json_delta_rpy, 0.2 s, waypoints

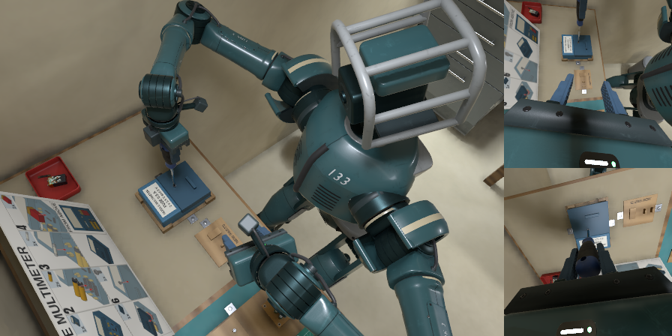R 405 -192 211, 0 1 -100, -31 95 1, 33. L 346 92 296, 1 -71 -71, -100 -1 0, 52. Base. Camera 496 311 970, -29 -44 -85, -91 41 10

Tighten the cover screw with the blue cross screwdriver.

{"right": {"position": {"x": -0.4, "y": -0.2, "z": -3.4}, "rotation": {"roll": -0.3, "pitch": 0.2, "yaw": -6.1}, "grip": 0.00}, "left": {"position": {"x": 0.0, "y": -0.6, "z": 0.0}, "rotation": {"roll": 0.0, "pitch": 0.2, "yaw": -0.4}}, "base": {"forward": -0.5, "left": 0.1, "turn_left": 0.0}}
